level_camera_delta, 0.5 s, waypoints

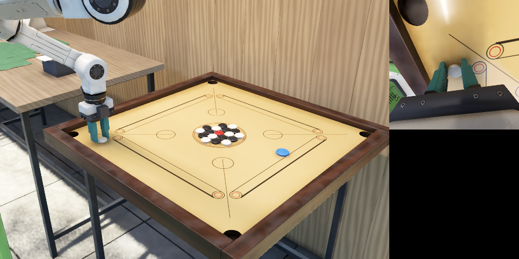R -300 607 1133, 0 100 0, 71 0 70, 30. Base. Camera 626, 0 46 89, 100 0 0

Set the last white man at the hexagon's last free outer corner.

R674468561501529501496
